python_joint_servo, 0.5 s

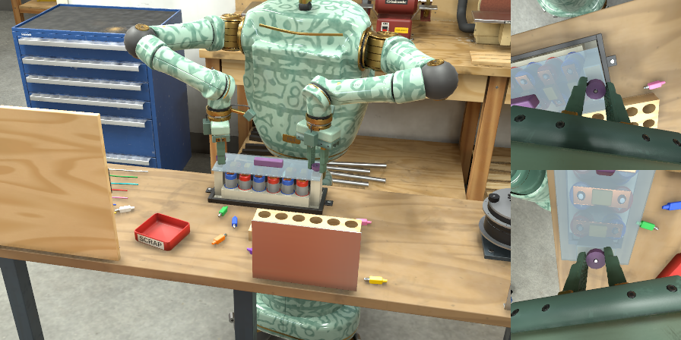R joints 105 32 -107 117 -116 90 -64, 400 -111 114, 0 0 -100, 86 51 0, 25. L joints 106 42 -108 132 114 -92 103, 341 150 114, 0 0 -100, 24 97 1, 27. Torso joints 341. Base. Camera 1737 624 917, -79 -37 -49, -42 91 -1
right.servo_j([1.838, 0.566, -1.868, 2.043, -2.019, 1.575, -1.115])
right.gripper.move(0.025)
left.servo_j([1.849, 0.729, -1.890, 2.312, 1.990, -1.599, 1.799])
left.gripper.move(0.027)
torso.move(0.341)
base.move(0.000, 0.000, 0.000)

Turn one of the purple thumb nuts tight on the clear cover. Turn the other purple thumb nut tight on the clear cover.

right.servo_j([1.721, 0.591, -1.738, 2.046, -2.136, 1.710, -0.040])
right.gripper.move(0.000)
left.servo_j([1.732, 0.750, -1.761, 2.308, 2.017, -1.721, 0.719])
left.gripper.move(0.000)
